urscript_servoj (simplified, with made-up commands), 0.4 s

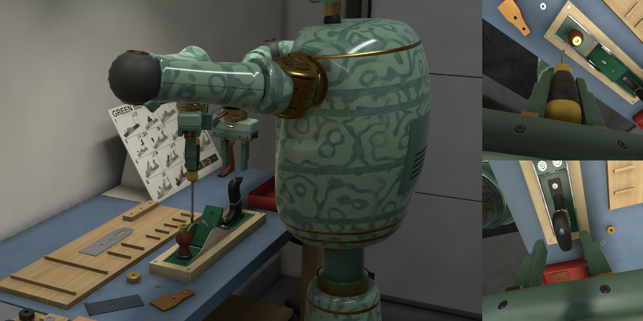R joints 87 26 -98 125 110 -102 43, 351 -62 1059, 1 0 -100, 100 -1 1, 42. L joints 112 59 -104 145 126 -99 139, 316 212 1147, 0 -1 -100, 41 -91 1, 29. Torso joints 457. Base. Camera -441 1504 1616, 42 -86 -30, -90 -44 0
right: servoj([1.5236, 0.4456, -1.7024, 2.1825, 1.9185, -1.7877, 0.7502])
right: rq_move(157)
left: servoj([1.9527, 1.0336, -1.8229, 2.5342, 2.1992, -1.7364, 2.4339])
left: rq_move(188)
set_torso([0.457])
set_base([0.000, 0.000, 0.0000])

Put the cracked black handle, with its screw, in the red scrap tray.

right: servoj([1.5218, 0.4506, -1.7010, 2.1855, 1.9153, -1.7867, 0.7474])
left: servoj([1.9480, 1.0385, -1.8249, 2.5317, 2.1935, -1.7373, 2.4285])
left: rq_move(211)
set_base([0.000, 0.000, 0.0001])
